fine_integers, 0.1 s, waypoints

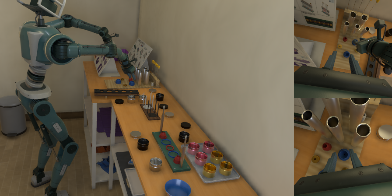R 690 -114 72, 50 4 -87, 9 -100 1, 40. L 616 21 231, 46 -20 -87, -43 -90 -1, 40. Base. Camera -611 -1677 830, 63 66 -41, 75 -66 9
68958,-11436,7194,-30188,-1491,-8123,3951,61639,2134,23074,28692,-6486,7700,3974,0,0,0

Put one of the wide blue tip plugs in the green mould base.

68908,-11491,6582,-30233,-1415,-8069,3951,61682,2153,23033,28751,-6367,7713,3974,-12,-27,-3
